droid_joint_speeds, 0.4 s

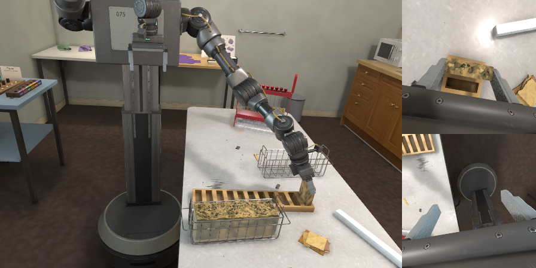R joints 129 -8 -98 120 -57 26 -137, 313 46 494, 0 0 -100, 0 -100 0, 110. L joints 33 33 -7 39 -11 -65 83, 549 675 102, 5 46 -88, 99 -11 0, 77. Torso joints 896. Base. Camera 1377 62 750, -88 17 -44, 15 99 7

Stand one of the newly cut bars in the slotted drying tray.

[0.00, 0.00, 0.00, 0.00, 0.00, 0.00, 0.00, 0.00, 0.05, -0.02, -0.05, -0.15, 0.05, 0.10, -0.03, 0.40, 0.000, 0.000, 0.000, 0.000]
